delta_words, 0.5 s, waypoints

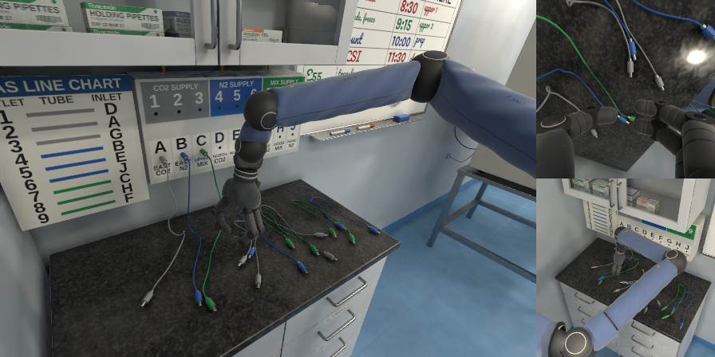R -64 508 595, -15 98 -13, 84 6 -54, 22, tips 0 -23 158, 15 22 160, -15 22 160. Base. Camera 644, 3 47 88, 100 -7 0

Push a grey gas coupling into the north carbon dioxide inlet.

R right 62 down 77 near 19 tipaway 6 ccw 27 tipright 5 open 1t500500500i500501500m500500500 B500500500
